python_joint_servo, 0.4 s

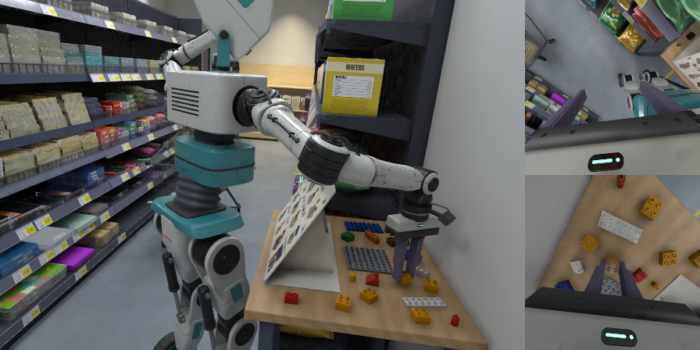R joints 117 115 -129 98 -103 77 -80, 239 -606 29, 1 0 -100, -93 37 -1, 31. L joints 138 66 -89 121 133 -115 66, 270 279 410, 0 0 -100, 0 -100 0, 128. Torso joints 396. Base. Camera -581 -958 520, 63 72 -29, 76 -65 5
right.servo_j([2.048, 1.999, -2.259, 1.708, -1.799, 1.350, -1.394])
right.gripper.move(0.031)
left.servo_j([2.401, 1.147, -1.556, 2.115, 2.320, -2.013, 1.149])
left.gripper.move(0.128)
torso.move(0.396)
base.move(0.000, 0.000, 0.000)

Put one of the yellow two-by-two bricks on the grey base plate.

right.servo_j([1.946, 1.896, -2.203, 1.874, -1.772, 1.345, -0.974])
right.gripper.move(0.000)
left.servo_j([2.399, 1.149, -1.557, 2.118, 2.319, -2.011, 1.148])
